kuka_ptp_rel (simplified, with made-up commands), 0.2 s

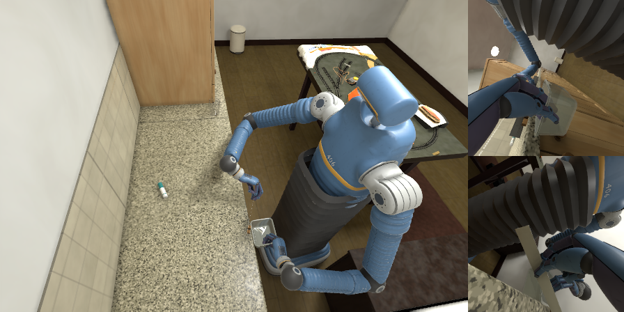R joints 35 40 -49 120 -70 87 80, 419 -49 925, -7 52 -85, -91 31 26, 0, tips 15 37 143, 24 49 142, 7 49 142, -9 35 58. L joints -8 23 4 128 89 -92 -85, 414 187 867, 24 -49 -84, 34 85 -40, 0, tips 15 -32 144, 23 -48 143, 6 -47 142, -10 -46 138. Torso joints 457. Camera 742 495 2032, -21 -59 -78, -96 27 5

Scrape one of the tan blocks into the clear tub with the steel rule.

R: PTP_REL {A1 -0.45, A2 -0.07, A3 -0.47, A4 1.29, A5 -0.71, A6 -0.84, A7 0.90}
L: GRIP(0.0)
